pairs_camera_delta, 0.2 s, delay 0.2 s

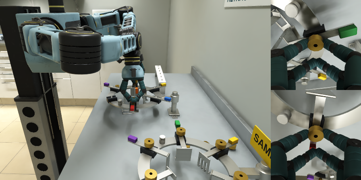R -7 37 738, 3 99 16, 99 -5 9, 18, tips 18 -17 130, 19 17 131, -19 5 126, -19 -5 126. L 15 -52 950, 23 93 29, 37 -36 86, 18, tips 19 16 130, 19 -18 131, -19 -4 126, -19 6 126. Base. Camera 452, 0 -92 -39

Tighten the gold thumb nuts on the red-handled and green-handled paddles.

R: position x=-13 y=-2 z=+4 rotation rx=+0.4 ry=+46.2 rz=+19.6 grip=-15 thumb thumb_x=+0 thumb_y=+33 thumb_z=-20 index index_x=+0 index_y=-47 index_z=-38 middle middle_x=+0 middle_y=-31 middle_z=-27 ring ring_x=+0 ring_y=+32 ring_z=-27 | L: position x=-12 y=+4 z=-10 rotation rx=+0.4 ry=+48.5 rz=+20.7 grip=-15 thumb thumb_x=+0 thumb_y=-33 thumb_z=-20 index index_x=+0 index_y=+47 index_z=-37 middle middle_x=+0 middle_y=+32 middle_z=-28 ring ring_x=+0 ring_y=-33 ring_z=-28 | base forward=+0 left=+0 turn_left=+0.0
